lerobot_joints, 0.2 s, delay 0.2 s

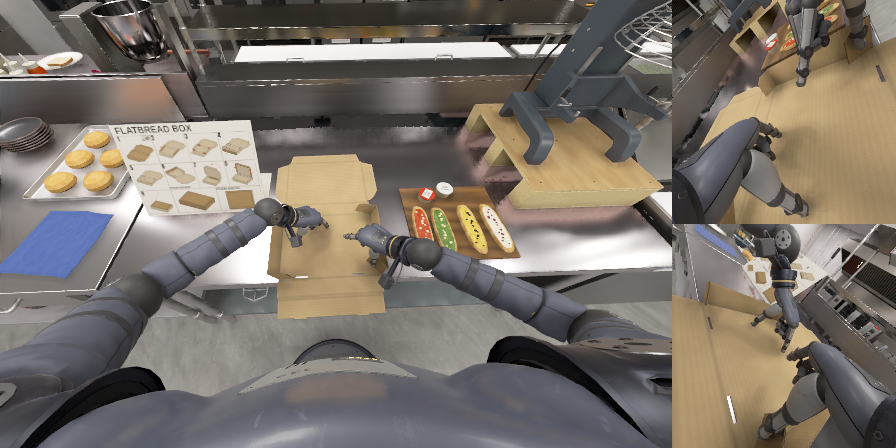R joints 13 47 -51 117 24 -34 20, 426 -99 54, 19 20 -96, 71 65 27, 72, tips 17 -12 123, 15 105 124, 6 44 74, -10 41 66, -22 39 60. L joints 37 28 -62 87 53 -48 -13, 514 44 13, 1 -1 -100, -52 85 -1, 71, tips 15 13 122, 15 -103 124, 6 -44 74, -10 -40 66, -21 -39 60. Torso joints 868. Base. Head -4 57. Camera 118 -5 676, 54 -4 -84, -7 -100 0
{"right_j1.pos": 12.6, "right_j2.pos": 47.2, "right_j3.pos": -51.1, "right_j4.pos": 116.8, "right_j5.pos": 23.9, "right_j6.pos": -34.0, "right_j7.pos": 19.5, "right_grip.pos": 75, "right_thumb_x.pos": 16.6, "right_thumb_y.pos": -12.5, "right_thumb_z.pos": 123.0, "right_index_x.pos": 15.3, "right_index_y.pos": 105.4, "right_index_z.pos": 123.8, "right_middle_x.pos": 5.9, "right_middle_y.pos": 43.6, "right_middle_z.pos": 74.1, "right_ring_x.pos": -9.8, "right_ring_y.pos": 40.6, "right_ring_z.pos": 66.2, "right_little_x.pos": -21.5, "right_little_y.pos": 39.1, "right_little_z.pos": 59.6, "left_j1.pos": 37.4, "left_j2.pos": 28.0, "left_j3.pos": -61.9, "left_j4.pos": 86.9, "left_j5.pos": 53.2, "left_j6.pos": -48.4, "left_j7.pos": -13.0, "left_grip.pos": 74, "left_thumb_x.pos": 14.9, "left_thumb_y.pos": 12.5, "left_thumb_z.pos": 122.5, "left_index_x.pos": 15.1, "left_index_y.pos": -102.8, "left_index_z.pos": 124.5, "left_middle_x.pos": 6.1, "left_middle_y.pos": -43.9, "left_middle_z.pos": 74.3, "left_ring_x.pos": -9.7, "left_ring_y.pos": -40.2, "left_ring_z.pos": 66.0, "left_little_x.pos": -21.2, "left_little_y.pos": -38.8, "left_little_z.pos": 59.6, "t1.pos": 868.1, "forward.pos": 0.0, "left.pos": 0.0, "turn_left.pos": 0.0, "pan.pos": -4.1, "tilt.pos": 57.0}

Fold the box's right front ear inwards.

{"right_j1.pos": 8.6, "right_j2.pos": 45.2, "right_j3.pos": -46.3, "right_j4.pos": 117.0, "right_j5.pos": 14.7, "right_j6.pos": -36.4, "right_j7.pos": 22.5, "right_grip.pos": 74, "right_thumb_x.pos": 14.6, "right_thumb_y.pos": -11.2, "right_thumb_z.pos": 123.1, "right_index_x.pos": 15.1, "right_index_y.pos": 104.8, "right_index_z.pos": 123.9, "right_middle_x.pos": 5.9, "right_middle_y.pos": 42.9, "right_middle_z.pos": 74.1, "right_ring_x.pos": -9.9, "right_ring_y.pos": 40.9, "right_ring_z.pos": 66.3, "right_little_x.pos": -21.4, "right_little_y.pos": 39.2, "right_little_z.pos": 59.6, "left_j1.pos": 37.2, "left_j2.pos": 27.7, "left_j3.pos": -62.4, "left_j4.pos": 85.7, "left_j5.pos": 53.3, "left_j6.pos": -48.5, "left_j7.pos": -13.6, "left_grip.pos": 58, "left_thumb_x.pos": 15.4, "left_thumb_y.pos": 8.1, "left_thumb_z.pos": 123.6, "left_index_x.pos": 16.3, "left_index_y.pos": -91.5, "left_index_z.pos": 127.3, "left_middle_x.pos": 6.1, "left_middle_y.pos": -43.9, "left_middle_z.pos": 74.8, "left_ring_x.pos": -9.7, "left_ring_y.pos": -40.3, "left_ring_z.pos": 66.6, "left_little_x.pos": -20.6, "left_little_y.pos": -38.6, "left_little_z.pos": 59.7, "t1.pos": 867.7, "forward.pos": 0.0, "left.pos": 0.0, "turn_left.pos": 0.0, "pan.pos": -4.0, "tilt.pos": 57.0}
